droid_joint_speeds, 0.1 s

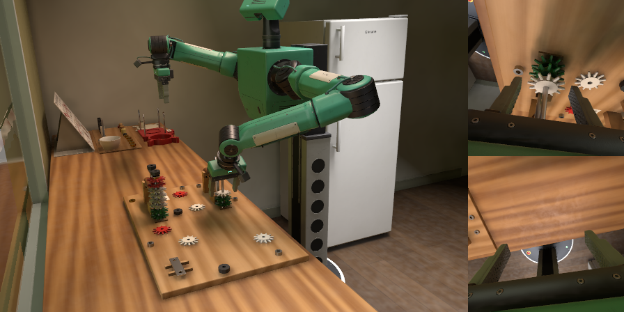R joints 107 32 -90 111 -73 94 -101, 494 -86 310, 0 0 -100, 0 -100 0, 110. L joints 46 91 -66 117 -72 61 -70, 410 413 78, 1 -45 -89, 100 6 -2, 70. Torso joints 685. Base. Camera 768 1620 580, -30 -91 -30, -94 33 -4

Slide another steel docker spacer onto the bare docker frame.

[-0.01, -0.01, 0.00, -0.02, 0.00, 0.00, -0.01, 0.00, 0.09, -0.17, 0.15, -0.57, 0.18, 0.39, -0.34, 0.72, -0.001, 0.000, 0.000, 0.00]
